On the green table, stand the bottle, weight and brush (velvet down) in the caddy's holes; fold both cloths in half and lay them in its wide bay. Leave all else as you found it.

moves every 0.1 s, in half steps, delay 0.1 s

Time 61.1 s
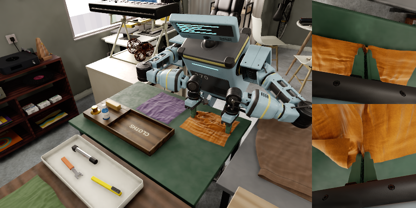C534 R546693495500600499435499424003e479635534 L586693459500600500434500424002e659652438

hold
R490484499 L493482499
R483456498 L486454499e479476486
R479426500 L480426502501500502495e470448478
R475410505 L475408505e462428473
R464406506 L464404506e449422473
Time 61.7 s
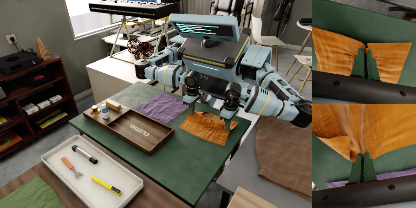C534 R542681494500600499434499425002e476627537 L583681459500600500435500424002e653643433

R450410505 L451408506e437418477
R431426508501498502500 L434424509502500499500e429420482
R416444509 L419442510e416432489
R406464511 L407462510e411442496
R398478510 L401478511501500502500e406460504
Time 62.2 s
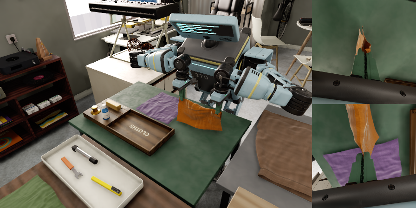C534 R525661497499600499435499424002e467618550 L566660461501600500435500424002e631622429

R396488509 L398488510e406482508
R396492509 L397492511501498502500e401486515
R397494511 L397494511
R397494511500498500500 L399494512
R395500512 L401500511
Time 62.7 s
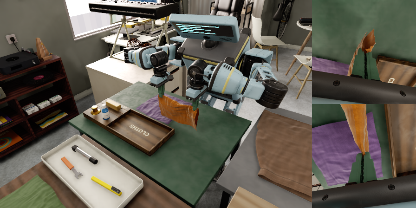C534 R496658500500600500435500424002e458620567 L538657464501600501436501424002e605618434

R396506509 L398506510
R397512508 L399512507
R399518503499500503500 L402520504
R414526493497500504500e495508516 L416530492497500504500
R431534478496500505500e499508503 L431538478496500505500e457510530
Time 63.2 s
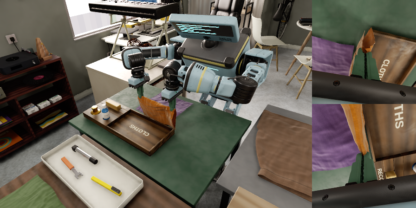C534 R468661502500600500436500423002e455623577 L510660467500600500435500424002e582619446

R446542464494500506500 L447544465496500505500e473512522
R455548456494500506500 L455548456494500506500
R462550455494500506500 L461552453494500506500
R463548454494502506500 L463552454494500506500
R463548454494502506500 L465550453494500506500
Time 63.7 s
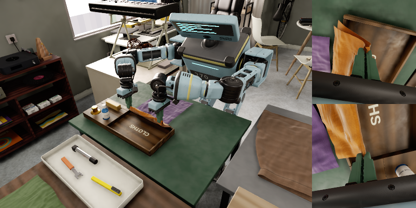C534 R454673492496600495436494424002e456628571 L496672456496600495436494424002e575624451

R463548454492500507500 L463552454494500506500
R463548454492500507500 L463552454492500507500
R464548456494500506500 L465550457494500506500
R471540464495500503500 L471540464496500505500
R477528471495500503500 L478530473496500505500
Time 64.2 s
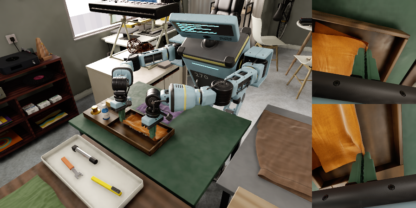C534 R444686480491599490436486424002e460633562 L487685444491599490436487424002e568631459

R490514485 L488516486
hold
R500500500
hold
R499500498500500500516 L500500500500500500516
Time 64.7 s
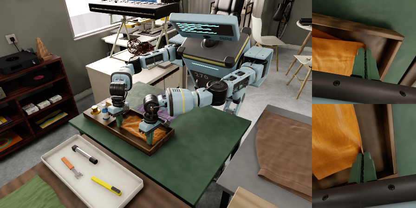C534 R441689477490599488436484424002e461634560 L484688442490599489436485425002e566632461

R498500496 L499500498
R497498495 L495500496
R493498492 L491500491
R492498489 L490498490
R492492489 L490492490
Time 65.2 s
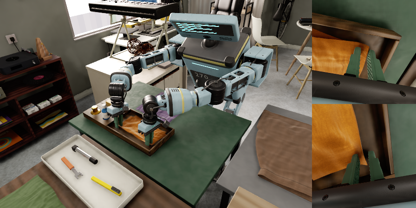C534 R440688476490599488436484424018e462634558 L483688440490599489436485425018e564632464

R492484490 L492484489
R495466496 L497468495
R501452502500500500534 L501454502500500500534
R512448518 L512448514
R522454536502500499500 L524452530502500499500
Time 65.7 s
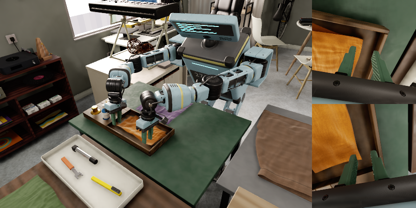C534 R440679476490599488436484424041e461630558 L483678440490599489436485425046e564627464

R528458546504500498500 L532456537
R539468558504502498500 L542466552503500496500
R548476574504502495500 L554476566504502495500e550490450
R554478587504500495500 L562478575504502495500e550490454
R557480592504500495500 L565480581506502494500e540492464
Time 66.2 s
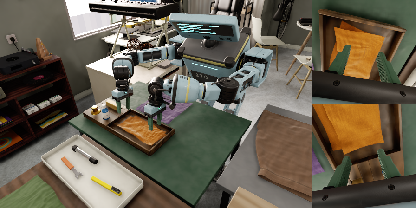C534 R451670494492599491435488425052e455627575 L495670456492599491435488425052e576624450

R559480591506502494500e486488574 L563478582506502494500e536494474
R559480591506502494500 L566480582506502494500e531494478
R559478591507502496500 L566478582
R559480591507502496500 L566480582506500494500
R559480591506500494500 L565482581508500493500
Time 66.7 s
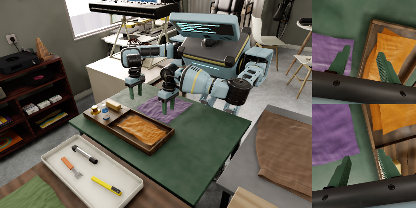C534 R468664519495600495434493425052e453624595 L514664478495600495434493425052e584622444

R558480589506500494500 L563480582506502494500e505490497
R557480587506502494500 L562480580504502495500e502488499
R553482585504502495500 L559480575504502495500e499478503
R542486568504500495500 L547484561
R529488545 L533488543505500497500e500468504
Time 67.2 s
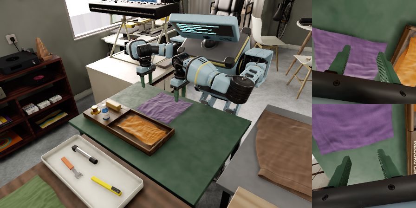C534 R482659541499600499433498426052e454623611 L530659498498600498433498426052e585618444

R517494523 L517498523
R507498508 L506498506
hold
hold
hold
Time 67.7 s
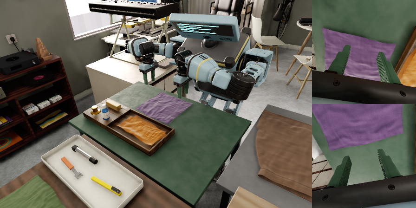C534 R484658544500600499433499426052e455622613 L532658501500600501433500426052e585615444

hold
R500522500 L495522507
R500544500 L491544512
R498566501502498499500 L487566518500498500500
R497582499502496499500e501522513 L483580523500496500500
R498586501e502524512 L485584522500496500500
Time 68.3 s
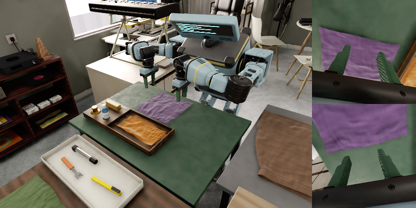C534 R484670544500600501434501425052e455627615 L530670504500600501434500425052e581623446

R498580501498498501500 L487582518
R500572500 L491574512500498500500e489534508
R500562500 L495564507
R499548498 L499550503
R500534500 L500536500
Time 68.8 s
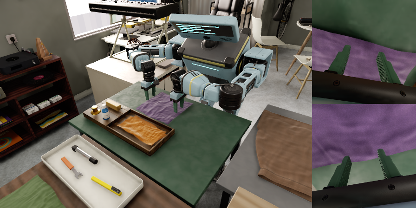C534 R484690544500600500435500424052e456634616 L527690508500600501435501424052e578633448

R500518500 L499520498
R500506500 L500506500
hold
hold
L500506500500500500500
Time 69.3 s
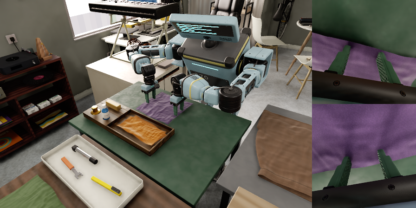C534 R484693544500600500435500424052e456635616 L527693507499600500435500424052e578634448

R500504500502500499500
hold
L500504500500500500500
R500506500499500498490 L502504499500500500490
R504506498499500498490 L503506496500500500490
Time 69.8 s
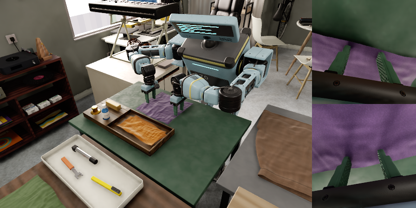C534 R484693544500600501435501424052e455635616 L527693507499600500435499424052e578634448

R505506497502500499490 L504506495500500500490
R506506494502500499490 L505506493500500500490
R504506495499500498490 L505506493499500498490
R504504498499500498490 L503506496499500498490
R504506500501500497490 L503506496499500498490
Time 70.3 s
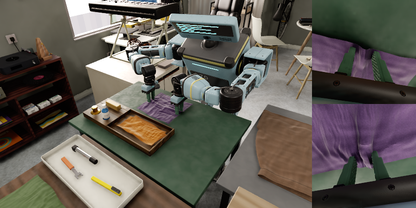C534 R484693544500600501435500424024e455635615 L528693507499600500436499424026e579634448

R502506499501500497490 L504506498500500500490
R502506499500500500490 L504506498500500500490
R501506502500500500493 L502506499500502500493
R501506502502500499495 L501506497499502498493
L501506497499500498500
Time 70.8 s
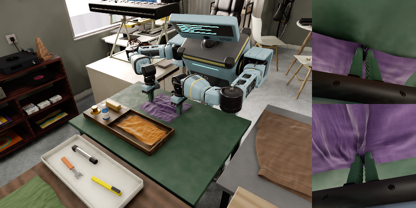C534 R484693543500600500435500424002e455635614 L528693507499600500435499424004e579634448

L502506499500500500495
L502506499500500500500
R502504504 L502504499
R501486502 L501486497
R499460498 L499460494
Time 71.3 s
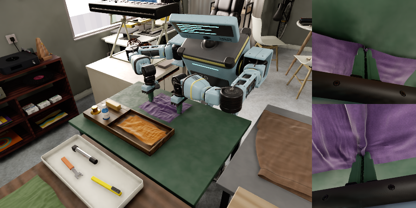C534 R485693543500600501435501424002e455635614 L528693507499600500435499424002e579633448

R495428491 L495426491
R493406488 L494404489
R488398482e496460480 L490398482e504440498
R485402472500498500500e494458469 L486400471e510438497
R474418453 L475416450
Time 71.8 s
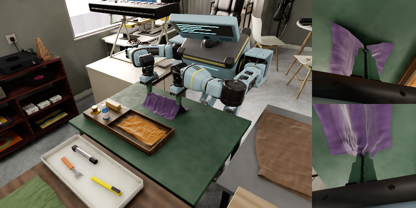C534 R482670540500600501435501424002e454626609 L526670503499600500435499424002e581620447

R462438432 L463438429
R454462416499500498500 L456462415
R451480406 L452480408
R451498406e503492418 L451498406499500498500
R449512407e507496421 L449510407
